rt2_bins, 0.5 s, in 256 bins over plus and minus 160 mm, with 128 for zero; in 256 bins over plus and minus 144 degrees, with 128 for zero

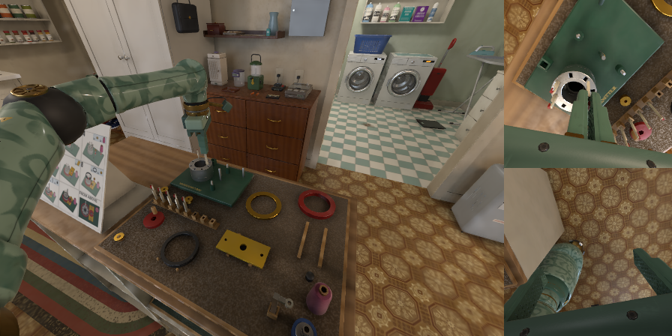R 402 -363 232, -1 0 -100, 0 -100 0, 110. L 611 390 149, 0 -1 -100, -91 -41 1, 4. Base. Camera 197 36 469, 73 33 -60, 41 -91 0

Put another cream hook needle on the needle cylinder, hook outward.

0 128 128 128 128 128 128 0 148 135 124 128 128 144 255 128 128 128
